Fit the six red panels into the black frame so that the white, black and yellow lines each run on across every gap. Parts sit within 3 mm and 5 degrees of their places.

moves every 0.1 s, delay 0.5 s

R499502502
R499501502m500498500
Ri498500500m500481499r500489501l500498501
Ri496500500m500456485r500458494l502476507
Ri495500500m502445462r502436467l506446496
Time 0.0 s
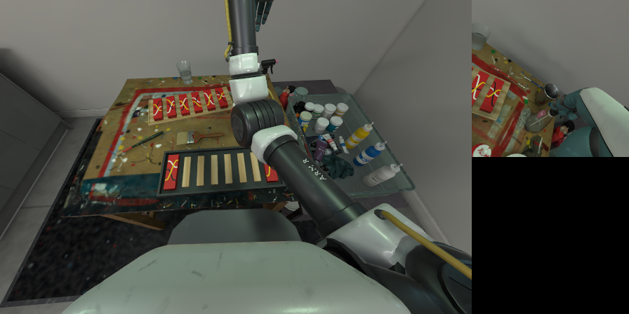C559 R512555386500600500498500600096t515488623i521606624m504606625r487607622l472604602e512568314 E498558

Rm502458456r503449447l507439468
Ri498500500m502482468r502476456l504462454
Rl502488463
Rm500499494l500500483
Rt500501500i500499500m500500496r500501495l501500494
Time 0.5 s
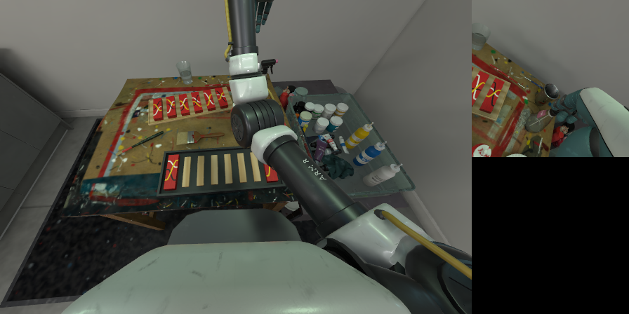C559 R512555386500600500498500600092t515488623i519606624m504585623r487591622l472598605e512568314 E498558

R503503503500502500500t500511501i500489501
R509505505500505501500t500514501i500488501m500500498
R521510509500512503500t500515501i500485501
R534515514500519504500t500513500i500486500
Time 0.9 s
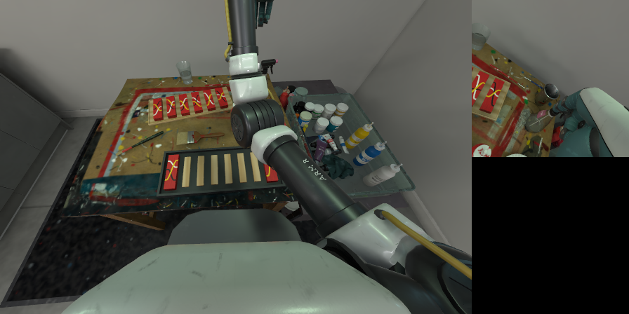C559 R512555386500600500498500600072t515488623i516605624m506544579r490540571l478539565e512568314 E498558

R545521518501525505500t500505500i500494500
R553525520501530506500t500518499i500483499m500500498r500500498l500501498
R556530521502532507500t500506500i500494500m501500500r500500499l500501500
R556533521503532506500t501518498i501482498m500500498r500500498l500500499
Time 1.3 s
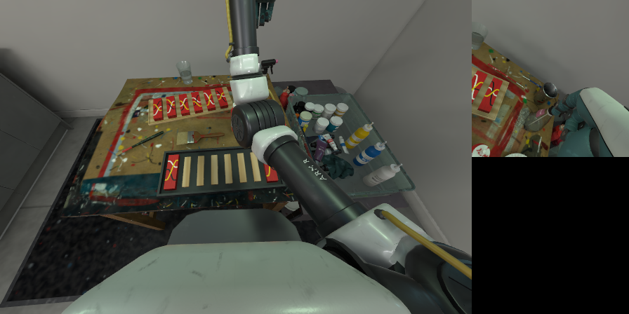C559 R513555386499600500501500600058t515497624i516596625m506544575r490540566l479539559e513568314 E498558

R551535519504529505500t500496500i500506500m500500501r500500501l500500501
R543534516504525504500
R531529512503518502500i499511501
R518521509502511501500
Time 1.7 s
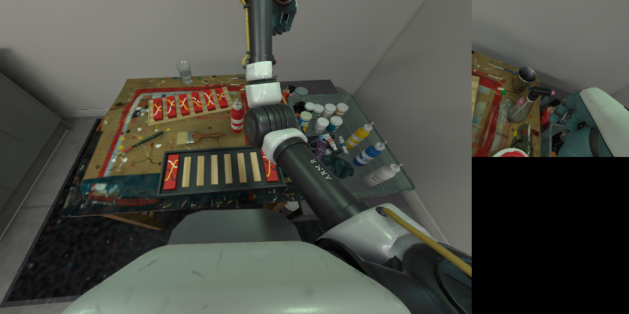C559 R530562392492600502532500595038t515510624i516582625m506544574r490540566l479539559e521573316 E498558

R508513506501506500500t500498500
R503506503
hold
hold
